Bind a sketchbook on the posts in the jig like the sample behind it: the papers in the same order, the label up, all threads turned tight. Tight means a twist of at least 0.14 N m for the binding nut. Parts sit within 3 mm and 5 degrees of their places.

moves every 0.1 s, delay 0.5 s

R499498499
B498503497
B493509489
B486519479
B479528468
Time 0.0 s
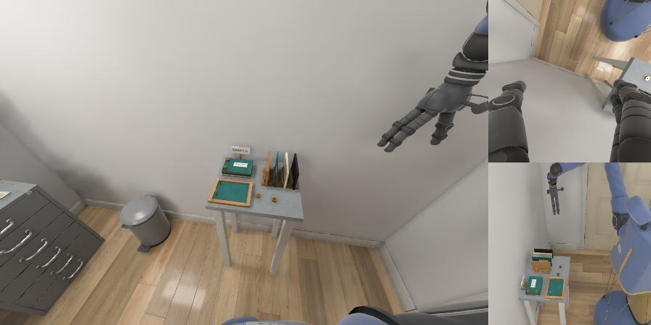C540 R639568362500600500401500487152t500408677i515590678m485590678e667463256

B474537459
B469544452
B466549446
R499500500 B464552442
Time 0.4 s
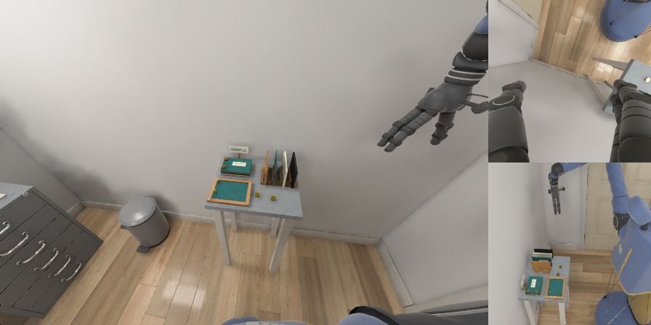C540 R638569361499600499401499487152t500408677i515590678m485590678e666463254

B462554439
B462554440
B464551443
B467547447
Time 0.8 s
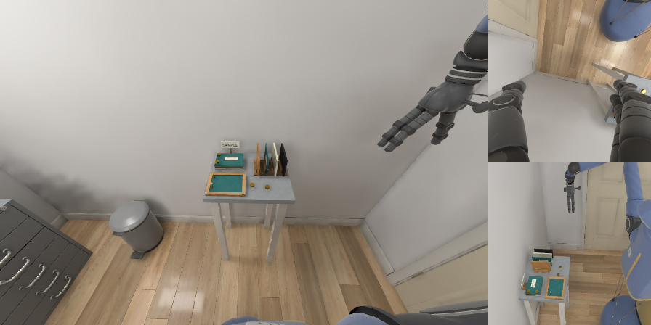C540 R638568361500600499401500487152t500408677i515590678m485590678e667463256

B471541454
B476533462
B482524472
B489515483
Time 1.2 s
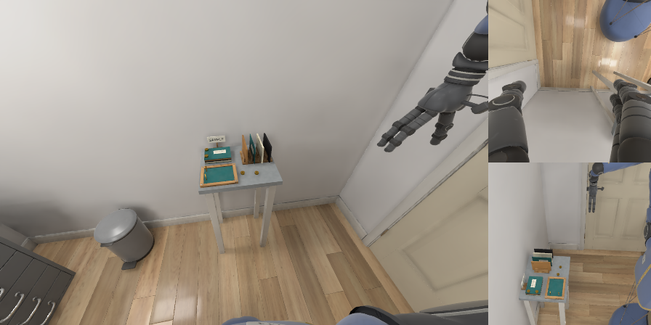C540 R639568362500600500401500487152t500408677i515590678m485590678e669463263

B495507493
hold
hold
hold
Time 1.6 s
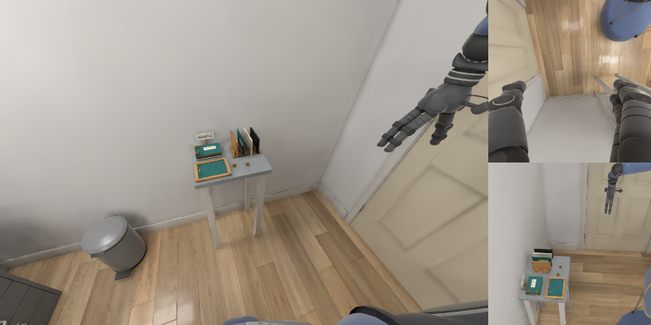C540 R639568362500600500401500487152t500408677i515590678m485590678e669464259

hold
hold
hold
hold
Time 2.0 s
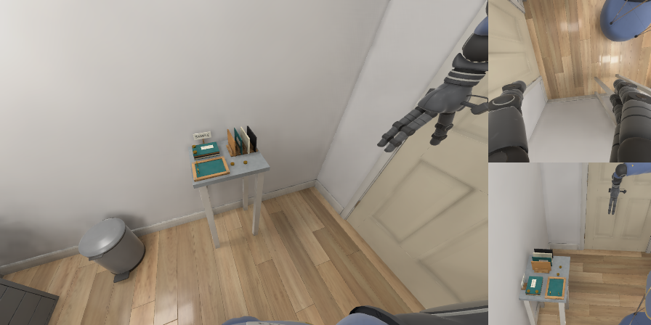C540 R639569362500600499401499487152t500408677i515590678m485590678e667463256

R491502503t500505500i500495500m500495500e493493506
R483505507t500512500i500488500m500488500e486485512
R479506510t500511500i500489500m500489500e488489515
R481506509t500510499i500490499m500490499
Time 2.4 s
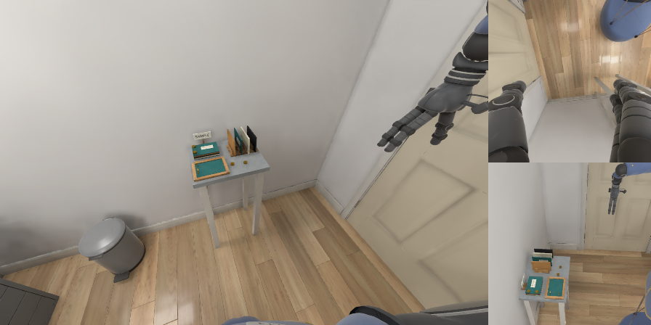C540 R639568362500600500401500487152t500408677i515590678m485590678e667463256

R489503504t500507499i500490499m500490499
Rt500506500i500489500m500489500
R499498498t500506500i500488500m500488500
Rt500507500i500488500m500488500
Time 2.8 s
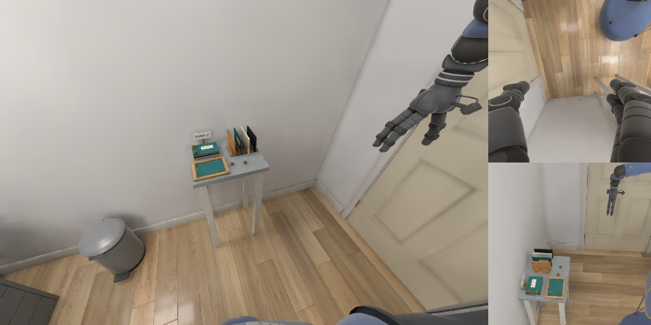C540 R633571365500600499401500487138t500419677i515579679m485579679e662458261

Rt500508500i500488500m500488500
Rt500508500i500488500m500488500
R498498499t500508500i500488500m500488500
R498497498t500509500i500488500m500488500
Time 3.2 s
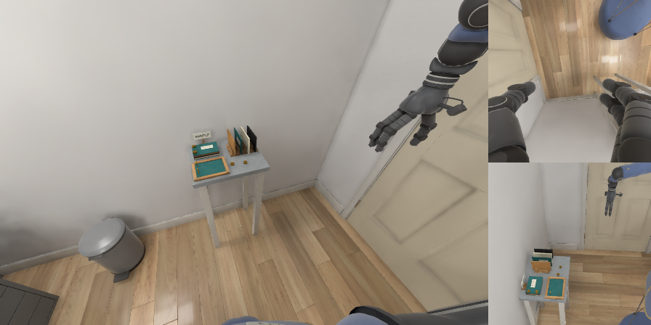C540 R631572366500600499401500487116t500427677i515566678m485566678e662458263

Rt500509500i500488500m500488500
Rt500510500i500488500m500488500
Rt500510500i500488500m500488500
Rt500511500i500488500m500488500
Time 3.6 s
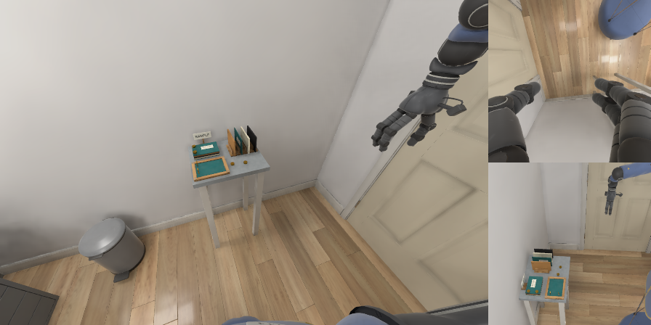C540 R630572366500600499401500487091t500437677i515551678m485551678e662458263

Rt500512500i500488500m500488500
Rt500512500i500488500m500488500
R499500500t500512500i500489500m500489500
R500502501501501501500t500512500i500495500m500495500
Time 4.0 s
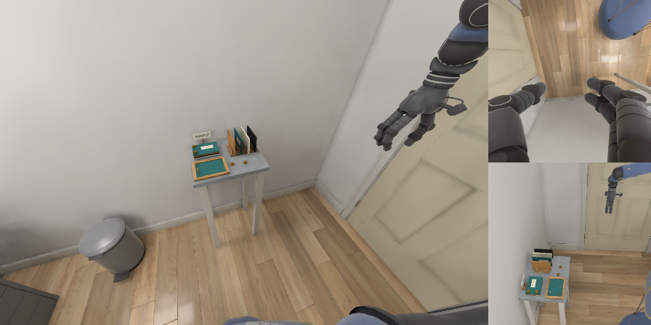C540 R630571366500600499401500487065t500449677i515537678m485537678e662458262

R500504502502502501500t500513500i500496500m500496500e508508499
R501506504503503502500t500512500e508508498
R500507505504504503500t500503499i500495499m500495499e510511497
R500509506504504503500t500501500i500499500m500499500e512515497
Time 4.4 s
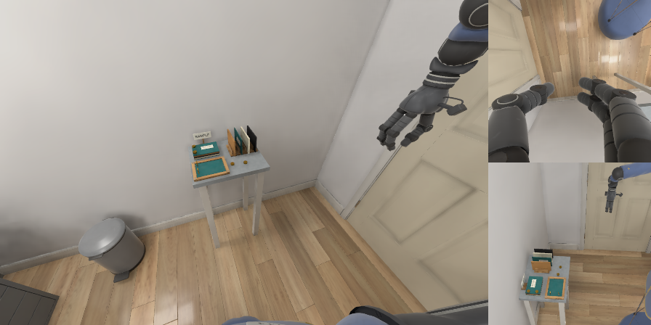C540 R630572366500600500401499488032t500466677i515521678m485521678e662458263

R501512508504505504500t500504499i500498499m500498499e514517497
R500514510505506505500t500510497i500495498m500495498e515519497
R499515511506507505500t500501500i500502500m500502500e517521495
R498516512507508506500t500499501i500503501m500503501e517523495
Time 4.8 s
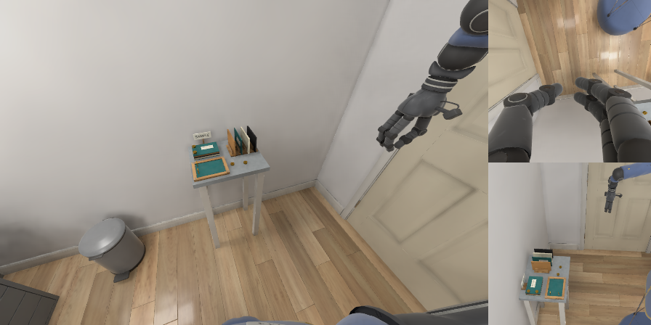C540 R631576369496600504400496492018t500477676i515517678m485517678e665461262

R497517513507508507500e519526495
R496518514507509508500e519529495
R495519516508510509500e520533495
R493520518508511509500e520534495
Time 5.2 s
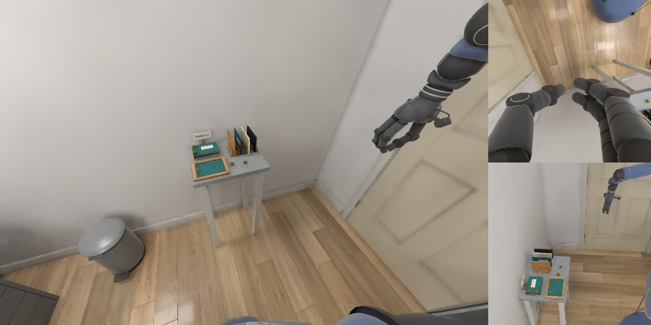C540 R631581373491599510400491500009t500483675i515515677m485515677e670468260

R490520519508511510500e519535498
R488520520508512512500e519537497
R486519520508513513500e519539496
R484519521507514514500e519542497
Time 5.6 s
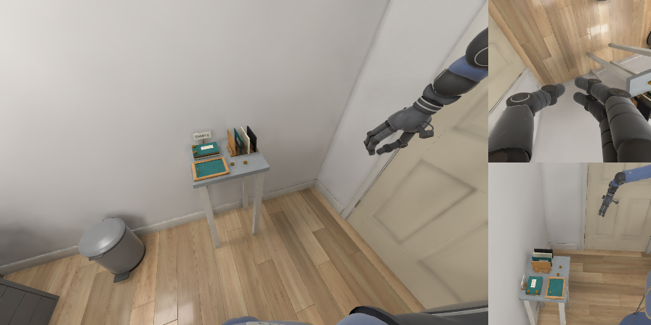C540 R629590380482596522403479512015t500480676i515518678m485518678e677478258

R482517522507514516500e518544498
R480517523507514517500e516544500
R478515523507515517500e514545501
R477514523506515518500e513546502
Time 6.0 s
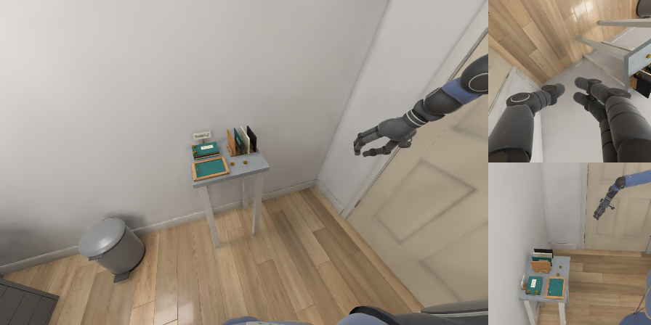C540 R625599389471589536412461526015t500480676i515518678m485518678e685492258

R475511523506515520500
R473509523505515521500
R472508522504515521500
R472506522504515522500
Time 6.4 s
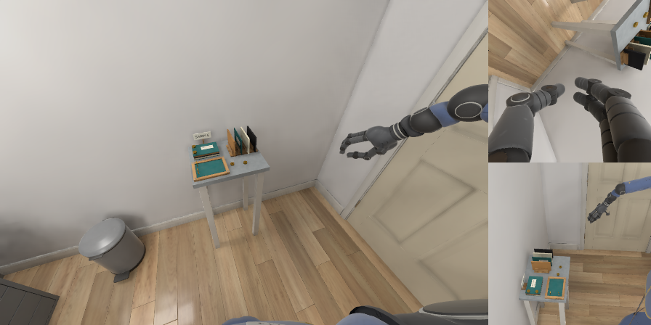C540 R615607401460575553434436540016t500480676i515518678m485518678e691510258

R471505521503515523500
R471503519502514524500
R471502517502513524500
R471500516501513524500
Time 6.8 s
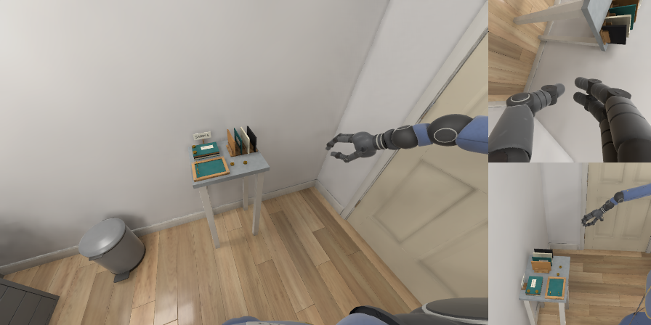C540 R604612412453558566466419547016t500480676i515518678m485518678e695530261

R471500515500512525500e496542515
R471499514500511525500e494537517
R470497514499511526500
R471498512498510525500
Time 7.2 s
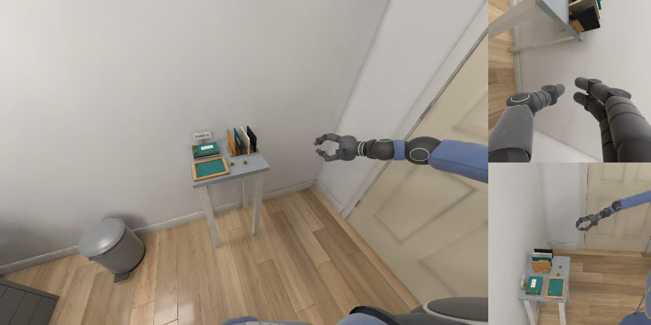C540 R592613421450539577506413548016t500480676i515518678m485518678e695548266

R474499509498510523500e490536517
R475498507498509522500e490531517
R476497507498508522500e489528518
R477498506498507521500e488527518
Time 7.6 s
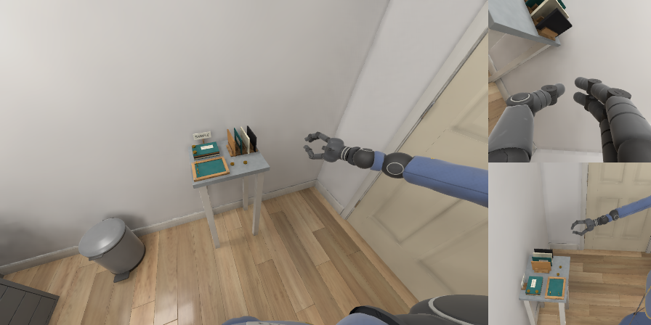C540 R582613427452525584540421547016t500480676i515518678m485518678e693565273

R478498505498506520500e488525517
R479498503497506519500e488523516
R480499502497505517500e488523514
R481499502498504516500e489519514
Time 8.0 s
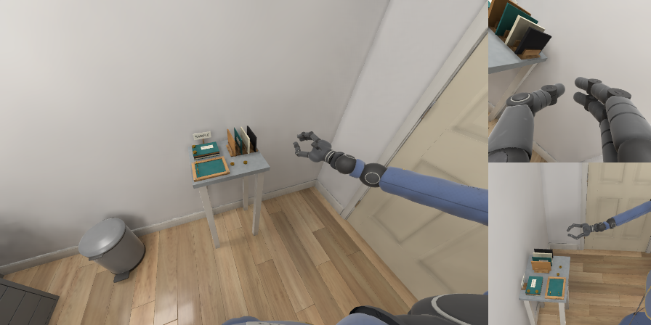C540 R570612432458512590573445541016t500480676i515518678m485518678e689579281

R483499501498504515500e489516514
R485498500497504514500e490515511
R486499500497503512500e491514509
R488499500498502510500e492511509
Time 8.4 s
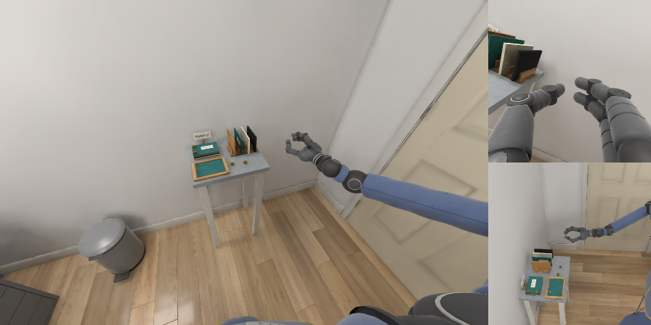C540 R563612433462506592586466537016t500480676i515518678m485518678e683589288

R490499500499502509500e493508508
R491499499499502507500e494507506
R493498499499501505500e496505504
R495498499499501504500e498504502
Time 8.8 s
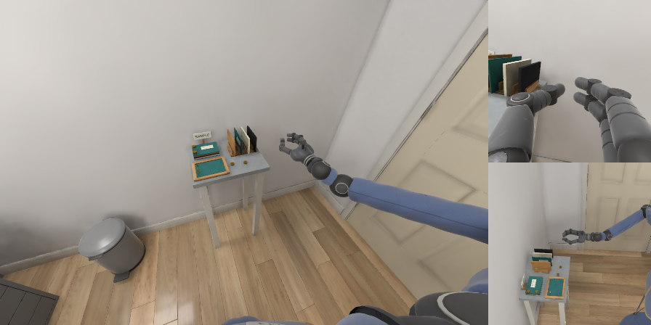C540 R556612434467502594594489533016t500480676i515518678m485518678e679596294

R497498499e498502502
hold
hold
hold
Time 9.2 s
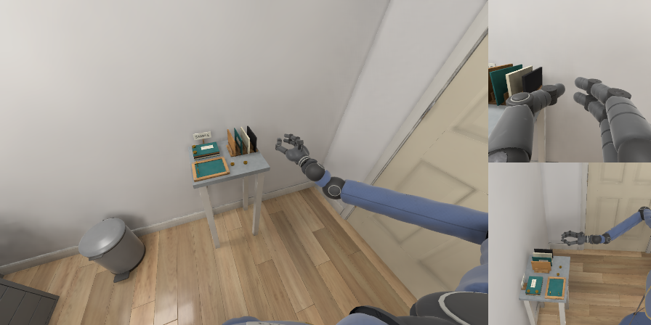C540 R554612434468500595595498532016t500480676i515518678m485518678e676599297

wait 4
R493501498
R484503497
R473506496
R466509496
R463510496501500501500e476528516
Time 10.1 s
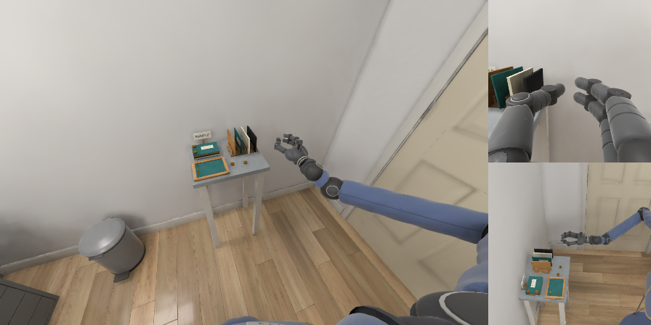C540 R553612434469500595595500531016t500480676i515518678m485518678e676600297

R463510496
R465508496500500500500
R467508496
R469508497
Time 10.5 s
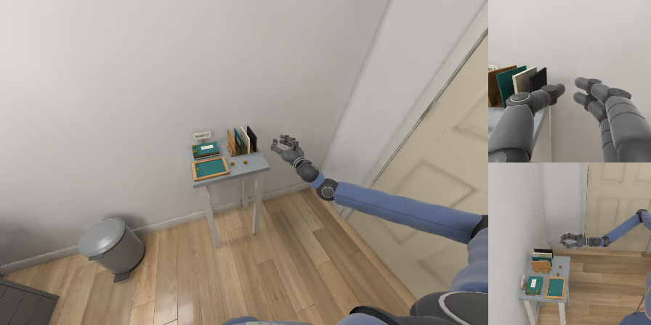C540 R545614434469500595595500531016t500480676i515518678m485518678e669608302

R471508497e478520511
R471508497e478518511
R472506497
R477504497
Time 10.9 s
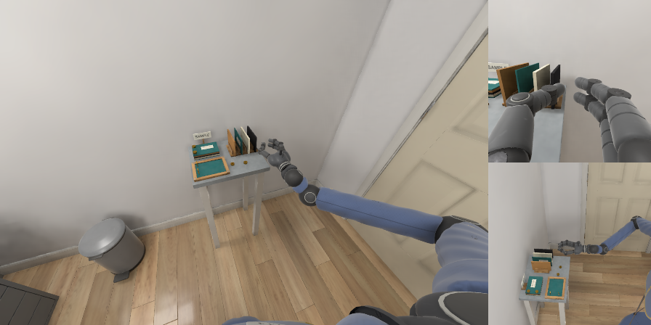C540 R530619432469500595595500531016t500480676i515518678m485518678e658620308

R485503497
R493501498
hold
R499499499
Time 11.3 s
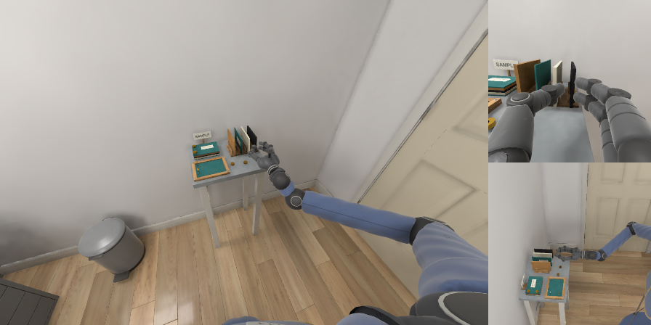C540 R516623432469500595595500531016t500480676i515518678m485518678e648629313

hold
hold
hold
R499500502
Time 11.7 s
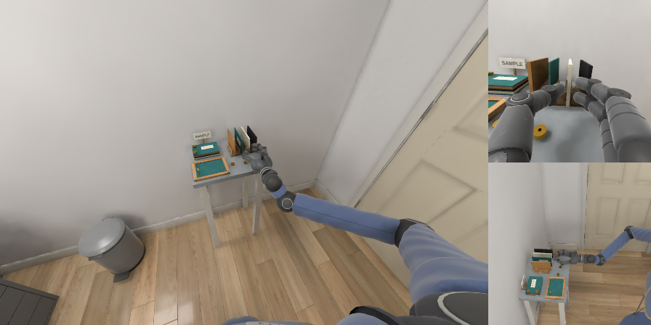C540 R512624431469500595595500531016t500480676i515518678m485518678e644632313

R497501506
R495503510
R494504513e496498507
R494503514
R494500513501499500500
R495499509
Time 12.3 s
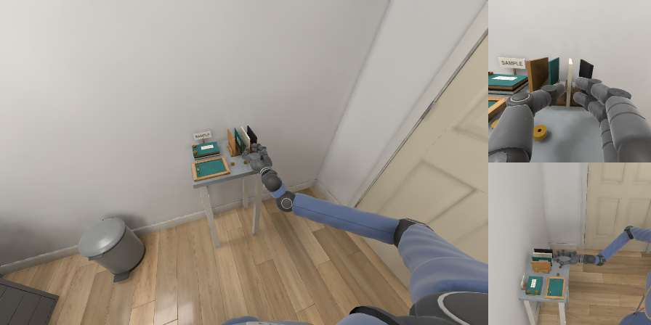C540 R512625433469500595595500531016t500480676i515518678m485518678e644633314

R497498505
R498498502
hold
hold
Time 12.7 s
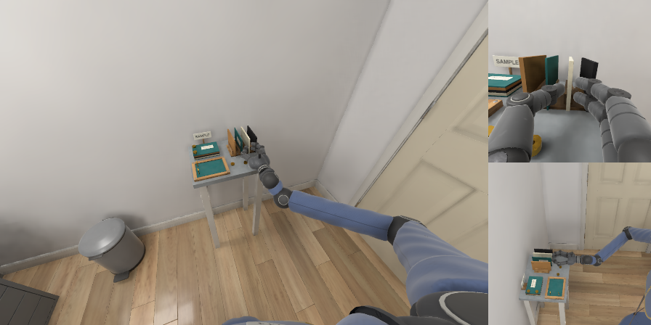C540 R510627439468499595595500532016t500480676i515518678m485518678e641633317

hold
Rt500505500i500495500m500495500
hold
Rt500505500i500495500m500495500
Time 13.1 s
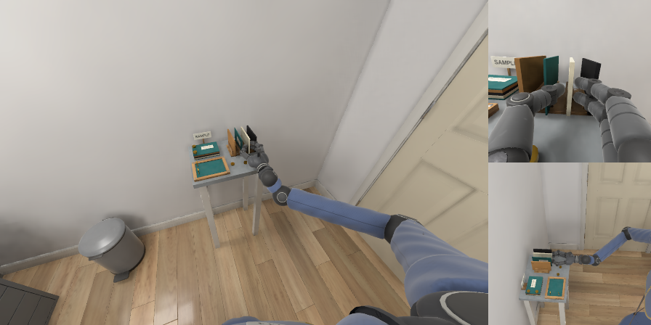C540 R509627440468499595595500532016t500480676i515518678m485518678e640633318

Rt500505500i500495500m500495500
Rt500499500i500495500m500495500
Rt500504498i500497498m500497498
Rt500513494i500491495m500491495
Rt500521490i500487493m500486493
R499497499t500521489i500485493m500484493
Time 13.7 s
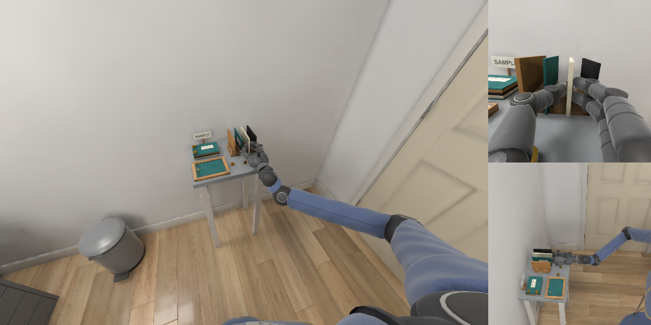C540 R509627440468499595595500532006t500485677i515514678m485513678e640633318

R500493498t500520490
R500482497
R501469495e508487506
R501458492500500499500e510482508
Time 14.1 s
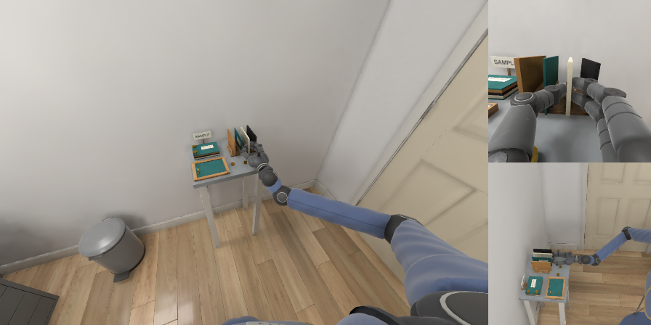C540 R509627440468499595595500532003t500486676i515512677m485512677e640633318

R501451489e512479508
R501452487501498498500e515476506
R499458487502495496500
R496468488504491493500
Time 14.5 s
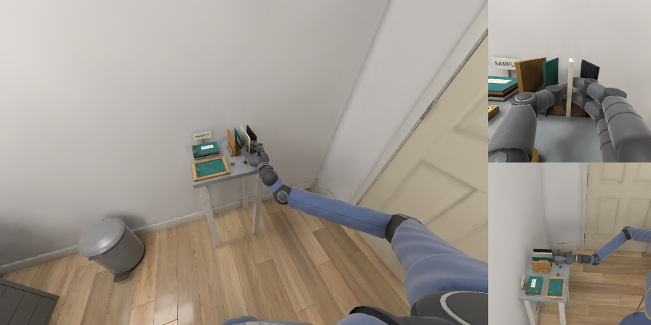C540 R509622440468499595595500532002t500487676i515512677m485512677e642630319

R493477488506488490500
R491486487508485487500
R488494487508483485500
R488498488509482484500e524465495
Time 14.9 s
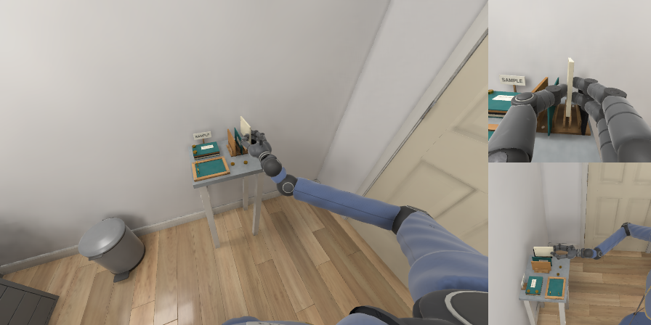C540 R510603435466500594594497534002t500487676i515512677m485512677e647621322

R487500488510481485500
R487502488511480485500
R487503489512480486500
R487504490513481487500
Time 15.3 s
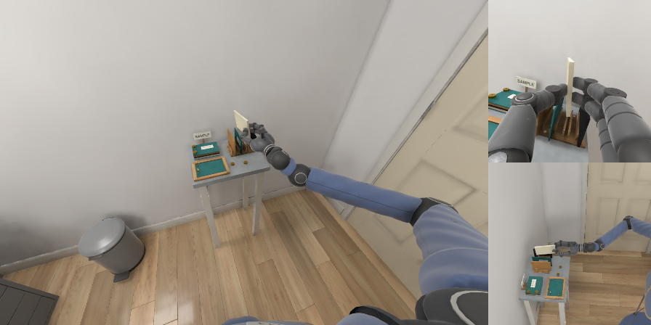C540 R507595430450498587585479548002t500487676i515512677m485512677e657608321

R486504490514481488500
R486505492515481489500
R486507492515481490500e498489509
R485509492515481491500e495490512
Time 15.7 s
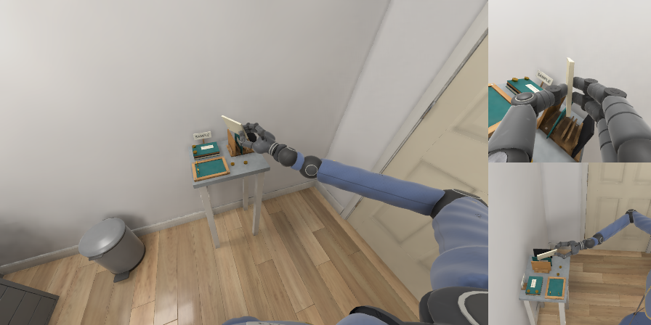C540 R500596425427500568559451564002t500487675i515512677m485512677e663598320

R485508493516481492500
R485510494517481493500
R485511494517481495500
R484512495517481496500
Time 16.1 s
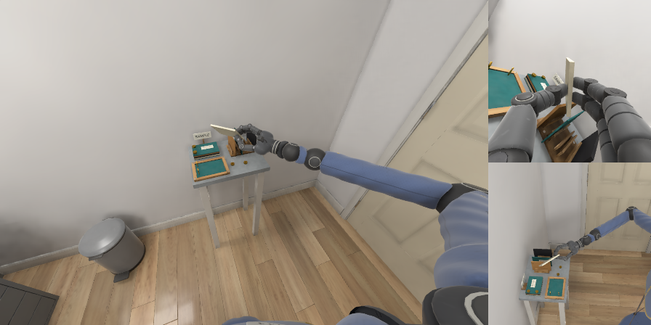C540 R494598421413501549535432564002t500487675i515512677m485512677e663594323

R483512495518482497500
R483514495518482498500
R483515496518482499500e474491528
R483516497517481499500
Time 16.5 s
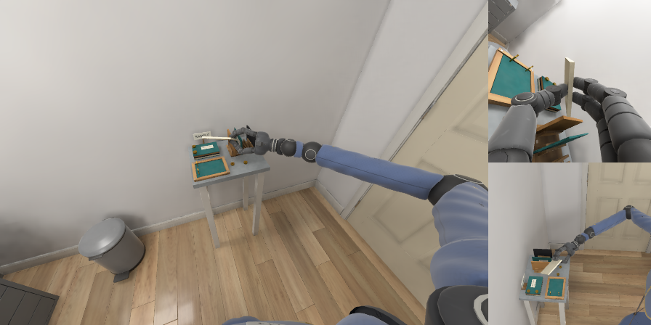C540 R487603417402502520508413549002t500487675i515512677m485512677e658592329

R483516497517481500500
R485514497516484501500
R488511497513488501500
R492506497508492500500
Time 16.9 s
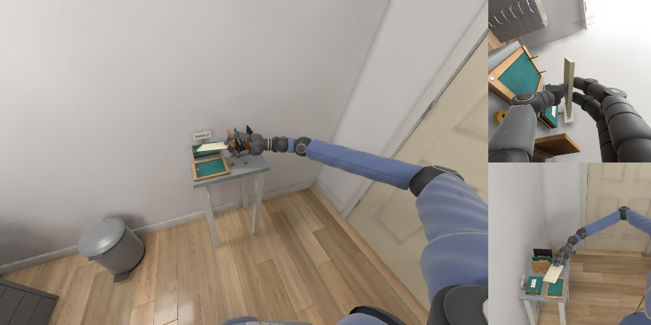C540 R480610415400503494496403524002t500488675i515512677m485512678e648589340

hold
hold
hold
hold
